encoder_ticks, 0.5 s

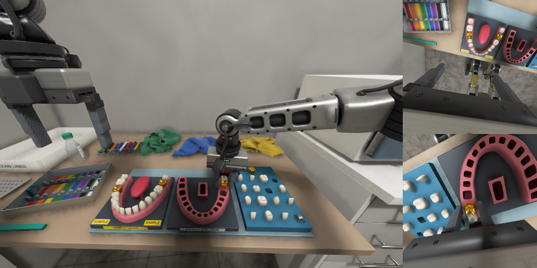R joints 113 21 -115 92 -68 74 -108, 454 -69 62, -1 0 -100, 15 99 0, 35. L joints 139 54 -103 105 -55 108 -126, 352 244 273, 0 0 -100, 0 -100 0, 110. Torso joints 226. Base. Camera 132 1 393, 90 1 -43, 1 -100 0
3335,2283,736,3099,1275,2886,824,35,3628,2664,873,3247,1420,3277,610,110,226,0,0,2048

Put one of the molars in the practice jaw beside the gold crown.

3396,2380,765,3173,1291,2947,775,35,3628,2663,872,3247,1420,3276,611,110,226,0,0,2048
